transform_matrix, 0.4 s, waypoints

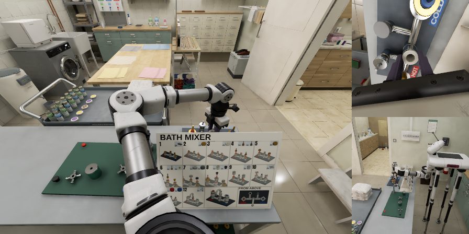R 718 -187 956, 0 0 -100, -90 -44 0, 33. Base. Camera 254 0 1462, 75 0 -66, 0 -100 0
matrix: 0.437 -0.900 -0.002 0.718 -0.900 -0.437 -0.001 -0.187 0.001 0.002 -1.000 0.956; gripper: 0.033
base: 0.000 0.000 0.000

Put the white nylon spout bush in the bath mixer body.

matrix: 0.437 -0.900 -0.004 0.721 -0.900 -0.437 -0.003 -0.185 0.001 0.005 -1.000 0.956; gripper: 0.028
